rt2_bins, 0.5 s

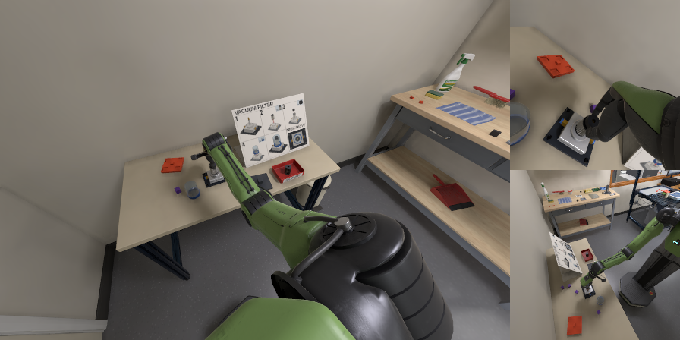R 687 -243 951, 0 0 -100, 97 -22 0, 14, tips 14 26 125, 15 67 126, 6 44 70, -10 41 62. Head -38 48. Camera 112 -49 1544, 53 -41 -74, -62 -79 0

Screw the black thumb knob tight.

0 128 128 128 128 128 128 238 114 134 127 141 122 128 128 128 128 128 128 128 128 128
